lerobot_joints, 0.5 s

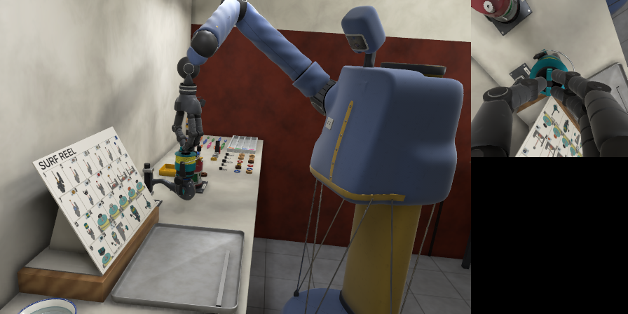R joints 132 18 -125 107 -59 32 51, 720 -33 254, 0 0 -100, -56 83 0, 6, tips 0 -16 176, 15 12 178, -15 12 178. Torso joints 570. Base. Camera 880 1252 578, -25 -93 -27, -97 24 7
{"j1.pos": 132.2, "j2.pos": 17.8, "j3.pos": -125.2, "j4.pos": 106.9, "j5.pos": -59.4, "j6.pos": 32.4, "j7.pos": 51.2, "grip.pos": 4, "thumb_x.pos": 0.0, "thumb_y.pos": -16.1, "thumb_z.pos": 175.6, "index_x.pos": 15.2, "index_y.pos": 11.8, "index_z.pos": 177.8, "middle_x.pos": -15.2, "middle_y.pos": 12.4, "middle_z.pos": 177.7, "t1.pos": 569.6, "forward.pos": 0.0, "left.pos": 0.0, "turn_left.pos": 0.0}

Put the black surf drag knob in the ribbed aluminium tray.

{"j1.pos": 133.3, "j2.pos": 17.6, "j3.pos": -125.4, "j4.pos": 106.6, "j5.pos": -59.3, "j6.pos": 33.6, "j7.pos": 51.0, "grip.pos": 0, "thumb_x.pos": 0.0, "thumb_y.pos": -2.0, "thumb_z.pos": 169.6, "index_x.pos": 15.2, "index_y.pos": -0.7, "index_z.pos": 172.7, "middle_x.pos": -15.2, "middle_y.pos": -1.0, "middle_z.pos": 171.7, "t1.pos": 569.4, "forward.pos": 0.0, "left.pos": 0.1, "turn_left.pos": 0.0}
